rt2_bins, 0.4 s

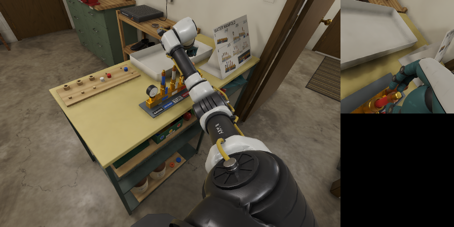R 488 -695 189, 2 -6 -100, 39 -92 7, 24, tips 15 28 124, 26 64 125, 8 69 125, -10 42 57, -22 41 51. Base. Head -50 44. Camera 76 -69 605, 41 -55 -73, -76 -64 5

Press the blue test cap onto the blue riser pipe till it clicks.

0 123 116 155 131 128 108 166 128 128 128 126 129 129 127 127 128 128 128 131 128 128 131 128 128 128 128 128
